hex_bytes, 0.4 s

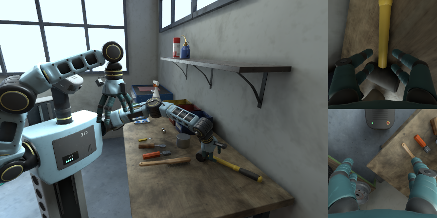R -171 221 601, 0 100 0, 50 0 86, 112, tips 19 -66 131, 19 66 131, -19 66 131, -19 -66 131. L 263 501 778, 40 85 34, -55 52 -66, 37, tips 19 27 131, 19 -26 131, -19 -26 131, -19 28 132. Camera 556, 0 31 95, 100 -1 0

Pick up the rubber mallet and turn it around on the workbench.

8058007FF8008008000008008008008008008008008008008008008007FC8037F77F680580AABE800800800800800800800800800800800800
